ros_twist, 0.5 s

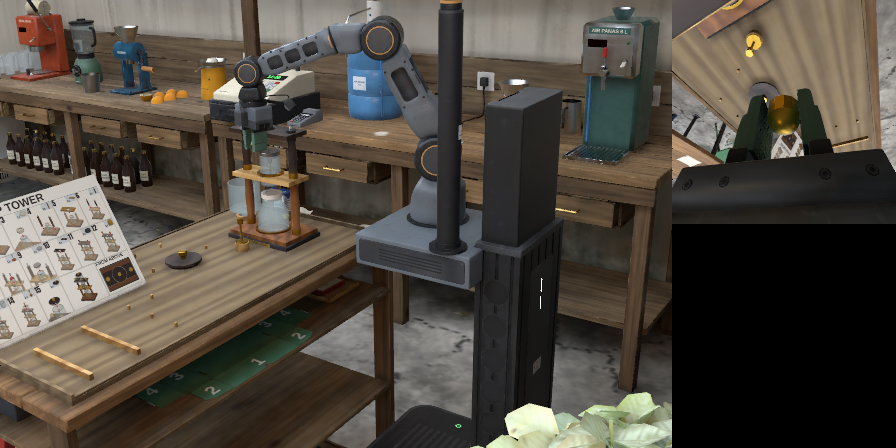R 479 203 318, 0 1 -100, -96 27 0, 27. Base. Camera -890 1695 833, 56 -75 -34, -81 -59 -4

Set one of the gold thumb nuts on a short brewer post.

twist: {linear: {x: 0.076, y: -0.106, z: 0.089}, angular: {x: 0.00, y: -0.01, z: 1.52}}
gripper: {position: 0.000}
cmd_vel: {linear: {x: 0.000, y: 0.000}, angular: {z: 0.000}}
